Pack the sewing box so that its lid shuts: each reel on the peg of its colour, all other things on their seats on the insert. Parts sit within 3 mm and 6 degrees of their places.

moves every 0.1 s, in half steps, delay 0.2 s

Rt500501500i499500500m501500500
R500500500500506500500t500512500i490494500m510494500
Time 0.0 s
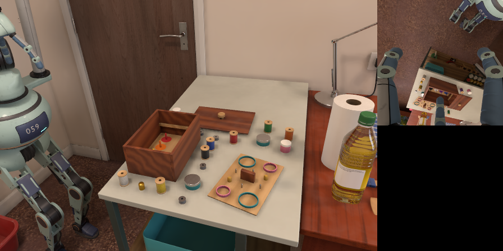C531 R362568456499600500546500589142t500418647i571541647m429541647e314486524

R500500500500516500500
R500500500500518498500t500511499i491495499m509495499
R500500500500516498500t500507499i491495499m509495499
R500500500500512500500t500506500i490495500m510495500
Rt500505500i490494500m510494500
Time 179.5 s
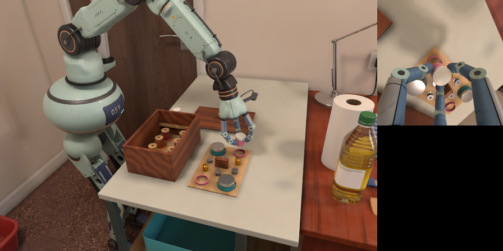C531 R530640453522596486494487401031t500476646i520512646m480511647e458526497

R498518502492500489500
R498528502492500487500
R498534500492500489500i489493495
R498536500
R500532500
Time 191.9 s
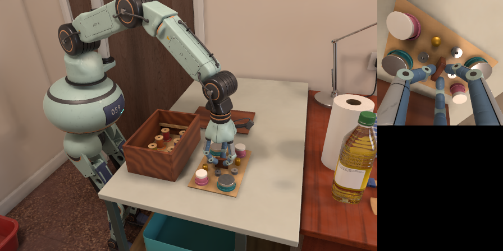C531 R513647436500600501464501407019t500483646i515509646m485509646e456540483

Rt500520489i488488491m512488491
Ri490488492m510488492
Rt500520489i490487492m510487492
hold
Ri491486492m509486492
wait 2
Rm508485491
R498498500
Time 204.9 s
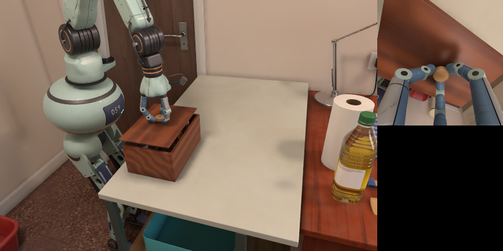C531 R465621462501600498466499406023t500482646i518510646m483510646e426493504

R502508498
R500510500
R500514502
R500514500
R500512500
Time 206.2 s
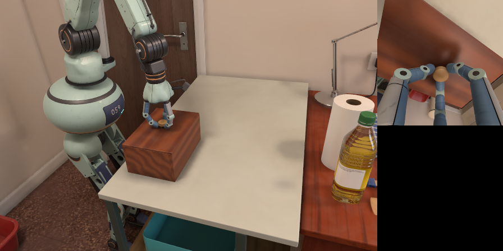C531 R467625461502600499467500406027t500480646i519511646m481511646e429496502

Rt500498500
R500496500t500493500i505503500m495503500
R500474500t500486500i511506500m489507500
R500452500
R500436500
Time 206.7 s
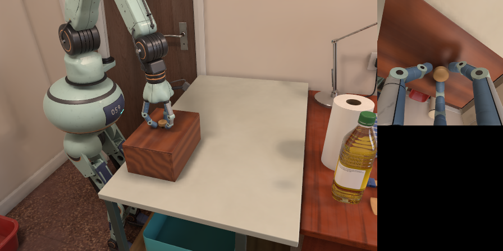C531 R467624461501600499467500406038t500473646i524514646m477513646e429496502

R500430500m496502500
R500430500
R500434500
R502448500
R502464500
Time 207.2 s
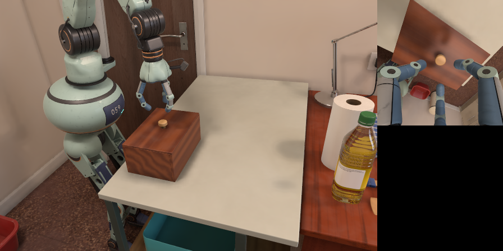C531 R467606461502600499467500406059t500463646i533519646m467519646e421489509

R500482500
hold
R500500500
hold
hold
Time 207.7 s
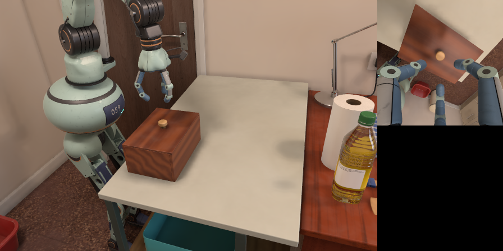C531 R467600461501600499467500406059t500463646i533519646m467519646e418486512

hold
hold
hold
hold
hold
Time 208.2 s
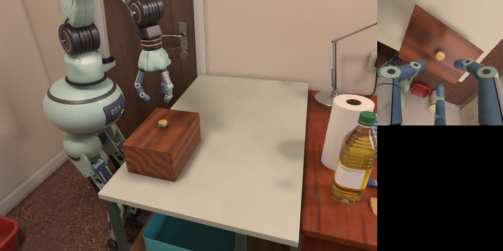C531 R467600461501600499467500406059t500463646i533519646m467519646e418486512

done
